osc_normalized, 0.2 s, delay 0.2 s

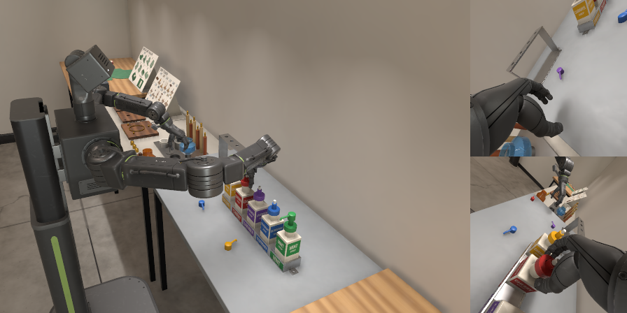R 540 -223 156, 0 -1 -100, 4 100 -1, 44, tips 13 11 104, 20 68 105, 6 68 105, -8 34 55, -19 34 49. L 454 268 89, 0 0 -100, -87 50 0, 45, tips 12 -11 104, 20 -68 105, 5 -68 106, -8 -34 55, -18 -33 50. Base. Camera -46 -1177 829, 43 78 -45, 88 -47 4

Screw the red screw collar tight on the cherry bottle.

[0.000, 0.000, 0.000, 0.004, 0.001, -0.006, 0.24, 0.000, 0.013, 0.000, 0.001, -0.016, 0.000, 0.000, -0.019, 0.000, 0.000, 0.000, 0.000, 0.000, 0.000, 0.000, 0.000, 0.000, 0.000, 0.000, 0.000, 0.000, -0.12, 0.000, 0.000, 0.000, 0.000, 0.000, 0.000, 0.000, 0.000, 0.000, 0.000, 0.000, 0.000, 0.000, 0.000, 0.000, 0.000, 0.000, 0.000]
